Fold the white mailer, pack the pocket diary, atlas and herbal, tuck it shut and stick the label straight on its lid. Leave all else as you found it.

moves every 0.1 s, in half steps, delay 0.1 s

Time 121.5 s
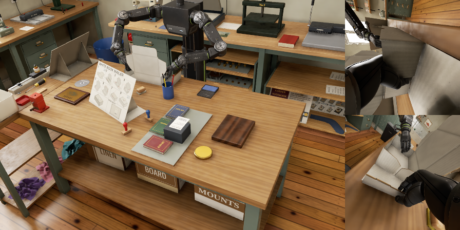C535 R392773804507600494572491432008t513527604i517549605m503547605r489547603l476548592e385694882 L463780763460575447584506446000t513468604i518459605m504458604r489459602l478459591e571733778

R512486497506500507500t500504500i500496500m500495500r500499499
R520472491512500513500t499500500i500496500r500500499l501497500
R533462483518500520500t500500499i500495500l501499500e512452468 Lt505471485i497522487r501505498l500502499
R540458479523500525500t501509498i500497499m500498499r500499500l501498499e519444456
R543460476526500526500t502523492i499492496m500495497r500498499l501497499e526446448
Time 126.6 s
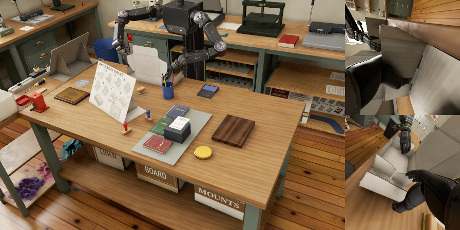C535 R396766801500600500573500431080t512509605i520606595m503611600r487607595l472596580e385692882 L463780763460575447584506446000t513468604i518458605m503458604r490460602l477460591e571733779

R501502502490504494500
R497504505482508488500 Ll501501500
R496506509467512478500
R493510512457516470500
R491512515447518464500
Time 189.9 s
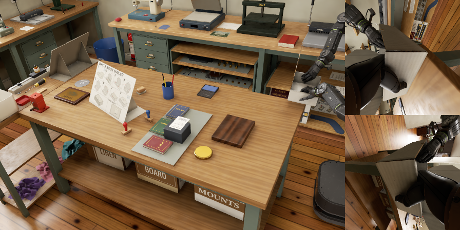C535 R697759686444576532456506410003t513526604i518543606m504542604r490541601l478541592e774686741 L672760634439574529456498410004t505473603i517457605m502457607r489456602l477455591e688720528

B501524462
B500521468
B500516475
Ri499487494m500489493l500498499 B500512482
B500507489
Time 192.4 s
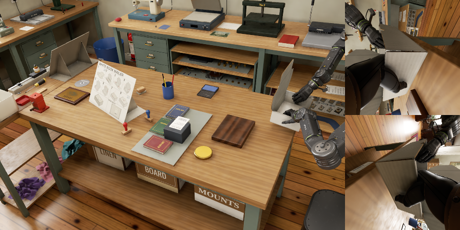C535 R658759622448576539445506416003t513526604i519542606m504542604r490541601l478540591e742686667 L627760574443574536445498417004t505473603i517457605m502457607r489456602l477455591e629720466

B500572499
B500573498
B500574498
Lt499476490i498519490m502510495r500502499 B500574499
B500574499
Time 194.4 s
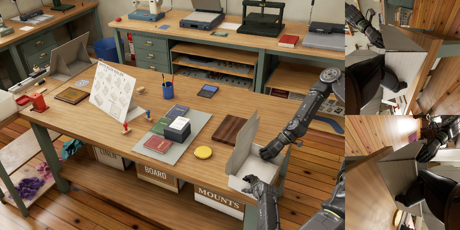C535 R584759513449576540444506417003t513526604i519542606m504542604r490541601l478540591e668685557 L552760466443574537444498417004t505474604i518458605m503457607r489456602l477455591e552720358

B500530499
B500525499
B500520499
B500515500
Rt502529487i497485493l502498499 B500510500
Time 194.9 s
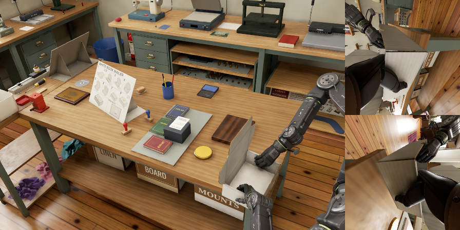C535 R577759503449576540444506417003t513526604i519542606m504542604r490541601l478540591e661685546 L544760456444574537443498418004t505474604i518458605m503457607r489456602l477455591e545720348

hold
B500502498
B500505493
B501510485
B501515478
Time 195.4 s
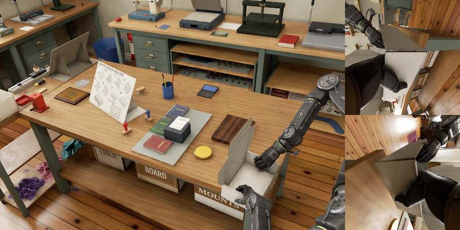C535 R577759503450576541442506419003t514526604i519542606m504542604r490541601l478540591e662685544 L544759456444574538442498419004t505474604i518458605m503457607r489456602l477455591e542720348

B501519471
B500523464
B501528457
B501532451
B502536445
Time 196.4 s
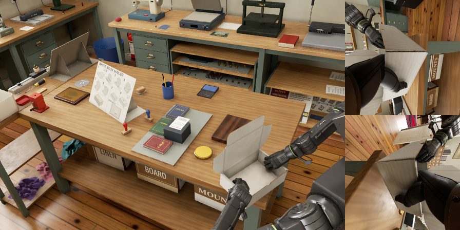C535 R589759500469576557416506446003t514526604i519542606m504542604r490541601l478540591e683686506 L541759469462574556416498446004t505474604i518458605m503457607r489456602l477455591e499720369

B504553420
B504554416
B504555414
B505556413
B505557413
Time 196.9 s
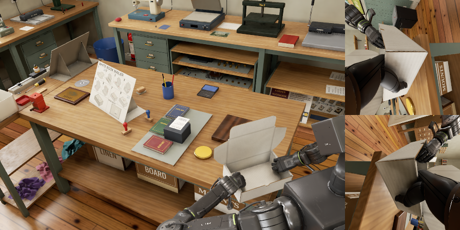C535 R597759494487576564404506474003t514526604i519542606m504542604r490541601l478540591e689686472 L542759479481574565403498474004t505474604i518458605m503457607r489456602l477455591e472720397

B505557413
B504556413
B504556414
B504555416
B504553418
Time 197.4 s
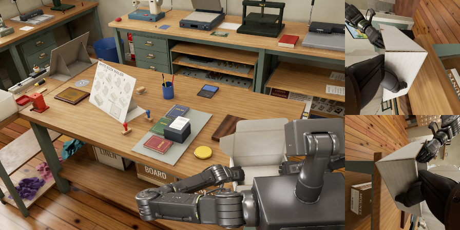C535 R603759486508576564400506505003t514526604i519542606m504542604r490541601l478540591e684686436 L546759489502574568400498506004t505474604i518458605m503457607r489456602l477455591e454720433

B504551420
B504549424
B503547428
B503544433
Rr501495498l500498499 B502541437
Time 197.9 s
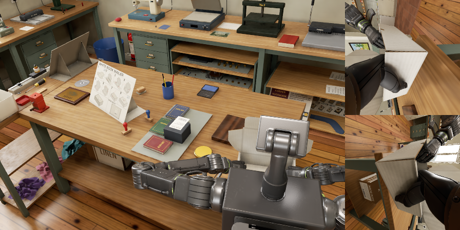C535 R607759478525576560405506532003t514526604i519542606m504542604r490541601l478540591e671686408 L552760496521574564405498532004t505474604i518458605m503457607r489456602l477455591e449720467

B502537443
B501534448
B501530454
B501525461
Rm500489493l502498499 B501521468
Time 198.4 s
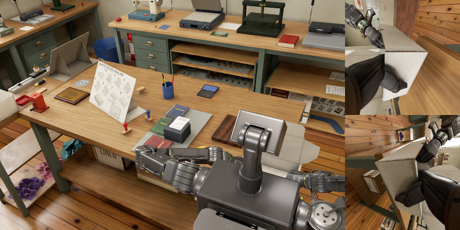C535 R607759472536576554413506549003t514526604i519542606m504542604r490541602l477540591e658686392 L557759500532574560413498549004t505474604i518458605m503457607r489456602l477455591e450720490

B501517475
B500512481
B500507489
B500504496
B500507503
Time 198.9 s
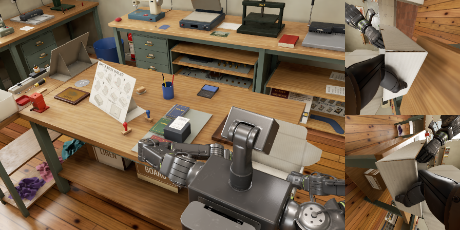C535 R607759470539576552416506554003t514526604i519542606m504542604r490541602l477540591e653686387 L559759501536574558416498554004t505474604i518458605m503457607r489456602l477455591e451720497

B499517510
B499530517
Lm501509495r501503499 B498542523
B497551528
B497557532
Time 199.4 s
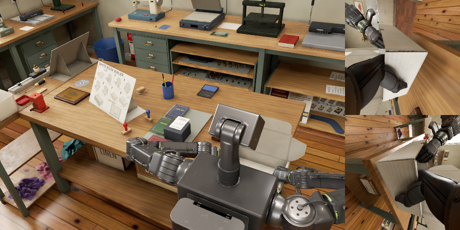C535 R588759484535576554412506548003t514526604i519542606m504542604r490541602l477540591e638685405 L538760511532574560413498549004t505474604i518458605m503457607r489456602l477455591e430720501

B497562535
B496564536
B496564535
B496560534
B497555532
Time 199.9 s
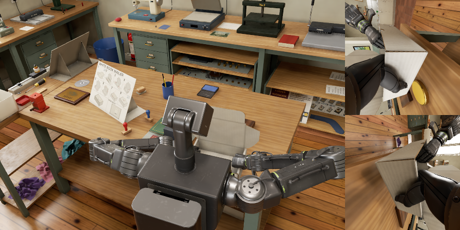C535 R547759507528576558407506536003t514526604i519542606m504542604r490541602l477540591e607685434 L493760528524574563407498537004t505474604i518458605m502457607r489457602l477455591e388720504

B497548528
B498539522
B499528515
B500516508
hold
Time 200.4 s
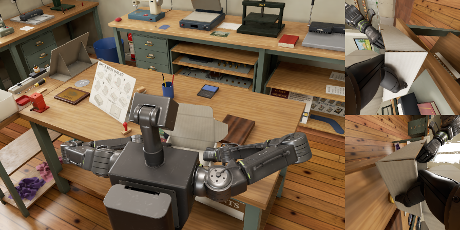C535 R522759518524576560405506530003t514526604i519542606m504542604r490541602l477540591e588686449 L467760535520574565405499530004t505474604i518458605m502457607r489457602l477455591e365720503

hold
hold
hold
hold
R496498499i498485492l503498499 L496500499500500500500 B500499500
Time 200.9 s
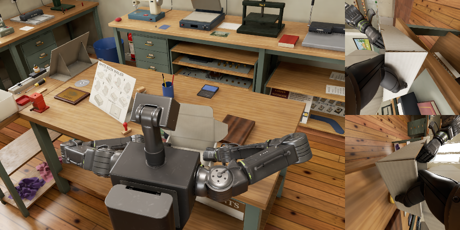C535 R523759517524576560405506530003t514526604i519542606m504542604r490541602l477540591e588685449 L468759534519574565405498530004t505474604i518458605m502457607r489457602l477455591e365720503

R499498498500500500500 B497493501
B491481502
Ri500488495l501498499 B485467503
B480456504
B476449505
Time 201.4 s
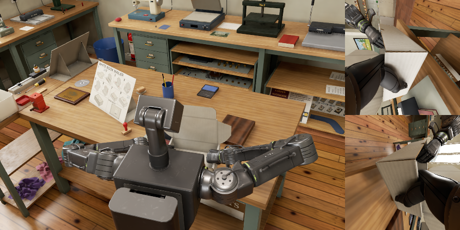C535 R531759509523576560404507529003t513526604i516543605m504542604r490541602l478540591e598685441 L476760526519574565404499529004t505474604i518458605m502457607r489457602l477455591e374720493

B475447505
B477450505
B481459504
B487471503
B493485502
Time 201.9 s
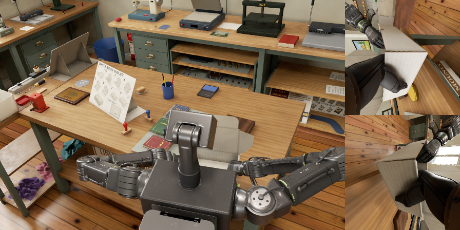C535 R550759492522576561404506527003t513526604i516543605m504542604r490541602l478540591e616685426 L495759507517574565404498528004t505474604i518458605m502457607r489457602l477455591e392720474

hold
hold
hold
hold
Rl500498499
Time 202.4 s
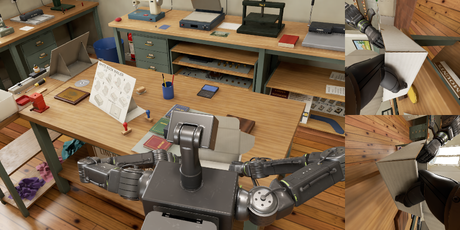C535 R549759492522576561404507527003t513526604i516543605m504542604r490541602l478540591e617685425 L494760508518574565404499528004t505474604i518458605m502457607r489457602l477455591e392720473

hold
hold
hold
hold
R499498498
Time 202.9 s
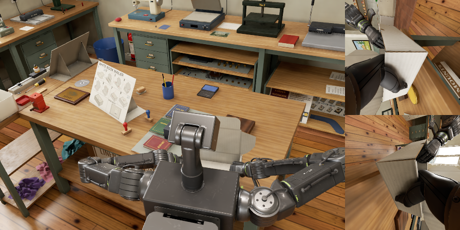C535 R550759492522576561404507527003t513526604i516543605m504542604r490541602l477540591e617685425 L495760507518574565404498528004t505474604i518458605m502457607r489457602l477455591e392720473

hold
hold
hold
R522502507500504500500e507510486 L525504516500504500500
R547508515500510500500e515522469 L552508534500510500500
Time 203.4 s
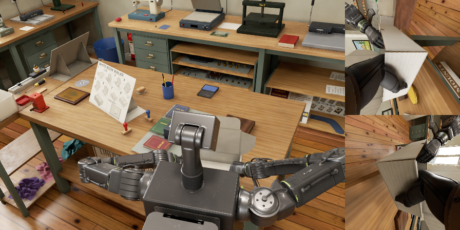C535 R550759492522576561404507527003t513526604i516543605m504542604r490541602l477540591e617685425 L495760508518574565404498528004t505474604i518458605m502457607r489457602l477455591e393720474

R577514525500516500500e518530458 L586514554500516500500
R595518533500520500500 L606518567500520500500
R605520537501522502500e516524459 L619520576500522500500
R607520538502524501500 L624520577502522499500
R607524536502524501500t501529487 L624522577502522501500
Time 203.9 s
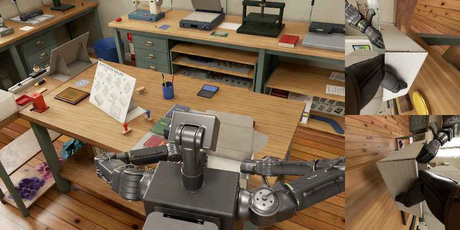C535 R568763498529577557408507538003t513526604i516543605m504542604r490541602l477540591e620690417 L515764521526574562408499539004t505474604i518458605m502457606r489457602l477455591e411725486

R602526535502524499500 L621526574502522501500
R588544529502520499500 L604544564502520499500
R568560524502516499500 L584560550502516499500
R543564514 L552564532
R520558507500506500500 L525558516
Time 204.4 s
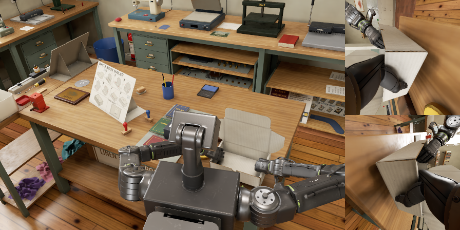C535 R585772504536576554413506549003t513526604i516543605m504542604r490541602l477540591e621696416 L535773533533574559414499550004t505474604i518458605m502458606r489457602l477455591e433726493

R506546500 L507548504
R499536498 L499538498
R497522497 L498524499
hold
R498506499 Lt499473488i498517491m502509495
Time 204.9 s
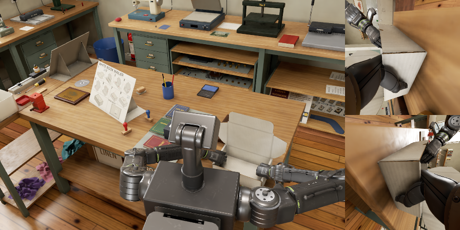C535 R586779504537576553414507550003t512526604i516543605m504542604r490541602l476540591e620701417 L537779533533574558414499551004t505474604i518459605m502458606r489457602l477455591e436729493

L495510497
Lm501508496
Ri500488495r501494497l503498499 Lm498504498
Lt500476491i499515493m498503499
Lt499483495i500505497m499500500r500502499
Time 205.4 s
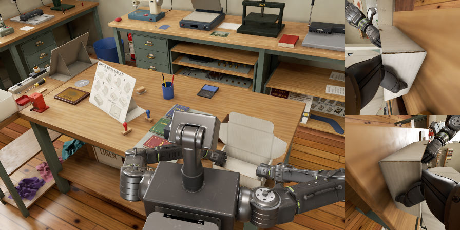C535 R586779504537577553414507550003t512526604i514542605m504542604r490541602l477540591e620700417 L536779533532575557414498550004t505474604i517458605m504457607r489457602l477455591e437729493

Lt498504502i502477503m499479503r499493502l499496501
Lt502536498i502449496m499454497r496466502l495482502
Ri502489495l501499499 Lt507549490i501439488m500444489r496447494l494458494
Lt507546486i499453482m501455484r501444484l497449482
Lt510529485m501476487r502464484l502459478
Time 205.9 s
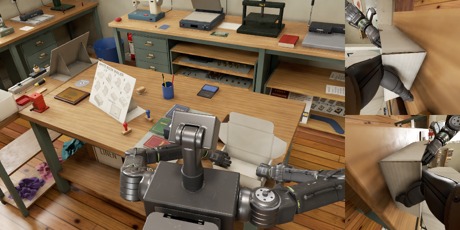C535 R586779504537577553414507550003t512526604i514542605m504542604r490541602l477540591e620700417 L536779533532575558414498551081t510517598i519399597m503402600r486407599l471417588e437728493

Lt503515489r504483490l503481486
Lt502506495m500494496r502493495l503493493
Lm500496497l501497496
Lt502500499
Rt501523492i502491497m500491495r501496498l500499500 Lt497497501i500502502m500504502r500503503l501503503
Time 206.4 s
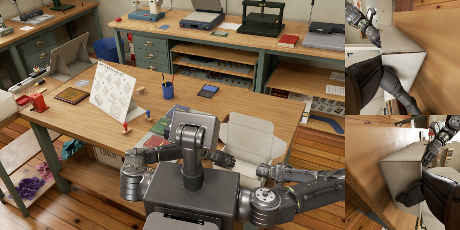C535 R586779504537577553414507550003t512526604i514542605m504542604r490541602l477540591e620700417 L536779533532575558414498551081t516532589i518390590m503390591r489389588l475396572e437728493

Rt500508498i501497499m500497498r500499499l500499500 L498506499t497495504i500505504m500505504r500505504
Rt500499500i499500500m500501500r500501500l500501500 L498504499r500505504
R499500498i499502500l499502500 L498502499i500504503m500503503r500504503
Rt500499500i499502500m499502500r500502500l501501500 Lt500498502
R499498498t500499500i499503500m500503500r500503500l500503500 L499500498t500499500i500501500m500501500
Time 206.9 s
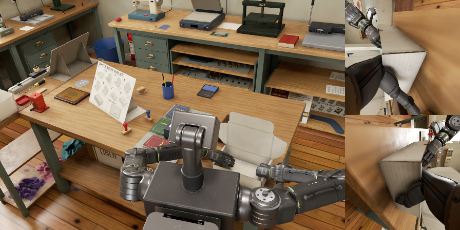C535 R586779504536577553414506550008t512523605i514544605m504544604r490543602l476542591e620701417 L537779533532575558414498551081t513526594i518396594m504395596r489395593l476402577e437728493

Rt500496499i498510500m500507500r500507500l500507500 L499498496t500494503i500504502m500503501
Rt500491499i500512500m500510500r500514500l499517501 L499494496t499500500i499500500m500501500
R499498498t500487499i501517500m499518501r500516500l500521501 L497488495t500495503i500502502m500502501
R499496498t500489500i502514500r500518500l501518501 L496478493t500490505i500505502m500503501
Rt500495501i502512500m500510501r500513500l501512500 L493462489t500489505i500506503
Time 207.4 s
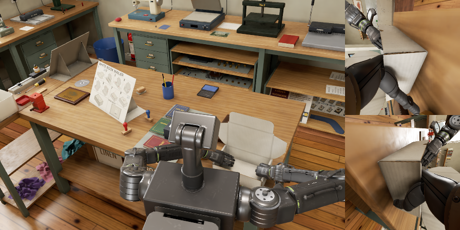C535 R586779504537577553414506550036t512512604i515561605m503561605r490561602l476563592e620701417 L536778533533574559414498551081t513521597i518399596m504398597r490395593l476401577e436728493

R499492496i503507500m500506501l501507499 L492438486t500505498i500497499m500498500
R497488495 L487418483t500509495m500496499
R496482493l500502500 L478404485496494499500
R494476493 L461406494491486498500
R492466492 L438428516480472495500
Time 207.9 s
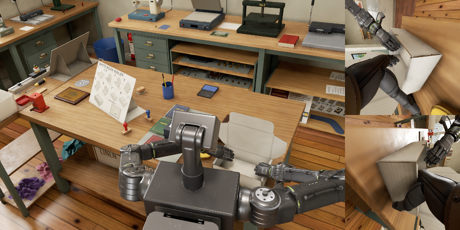C535 R586776504537576553414506550044t512511605i517568605m503567606r490568602l477570592e620699416 L533763531532574559413499549081t513525595i518396595m504396596r490396593l476401577e430723494

R491456490 L415456539469458492500e440474493
R491442488 L397478558462448489500
R490434486 L387490567458442488500
R492426484e506460476 L384494570457440486500
R498426478e508472461 L384494570457440486500
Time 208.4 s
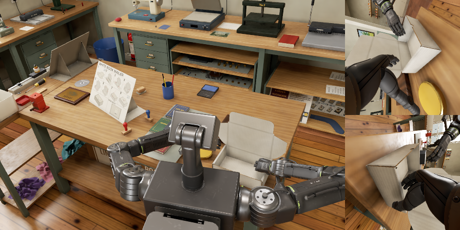C535 R584766502537576553414506550044t512511605i517568605m503567606r490568602l477570592e622692412 L514758541520586547402513516081t513525594i518396595m504396596r489396593l476401577e417719492

R515438463e511486439 L384494572458440488500
R532452450e512500420 L384494572458440488500
R548468440e510510404 L384494572458440488500
R557480433e507518399 L382494572458440488500
R561486432e500520397 L382494570458440488500
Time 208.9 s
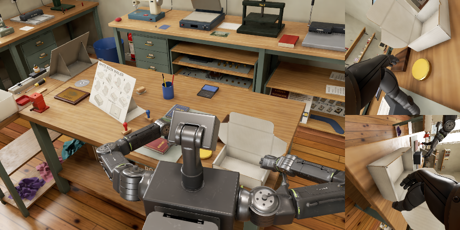C535 R590756493537576553414506550044t512511605i517568605m503567606r490568602l477570592e624692396 L492757555512596526406520471081t513525594i518396595m504396596r489396593l476400576e409716488

R563488432 L382494572458440488500
R565488431 L380494573458438488500
R565488431 L382496572458440488500
R563488434 L387496567460442490500
R557490440 L396496560463448491500
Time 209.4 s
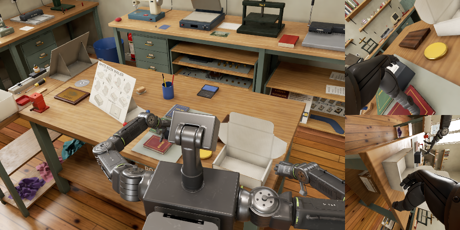C535 R603754479537576553414506550044t512511605i517568605m503567606r490568602l477570592e621696376 L469756569514599502428512432081t513525594i518396595m504396596r489396593l476400576e408713489

R546490449 L414496549469456494500
R537494459 L433498538478466495500
R524496473 L460500523487480497500
L480498511
L493498504498496501500
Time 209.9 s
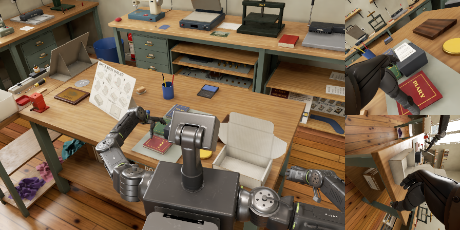C535 R610753472537576553414506550044t512511605i517568605m503567606r490568602l477570592e618698367 L457756576519598490445502417081t513525594i518396595m504396596r489396593l476400576e411712491

hold
hold
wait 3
R499498496 L497498497
hold
hold
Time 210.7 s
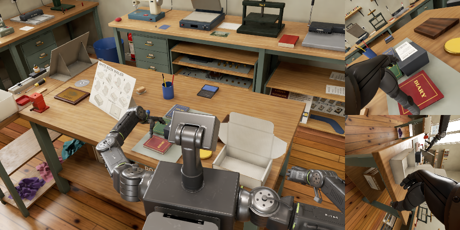C535 R610753472537576553414506550044t512511605i517568605m503567606r490568602l477570592e618698367 L456756576518598490446502416081t513525594i518396595m504396596r489396593l476400576e411712491

hold
hold
R499500498 L497524497
L494552493
L491582490500502500500
L489596490e515536496
